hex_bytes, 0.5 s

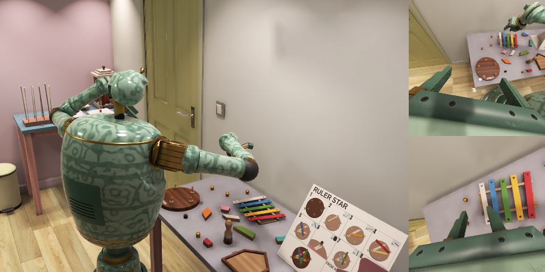R 209 792 1666, 41 87 28, 39 11 -91, 44. L -324 535 1747, 63 75 19, 22 6 -97, 110. Base. Camera 970, 1 34 94, 100 -2 0

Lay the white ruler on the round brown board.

6CB888AC16D97707D99A0800800800800800800000800800800
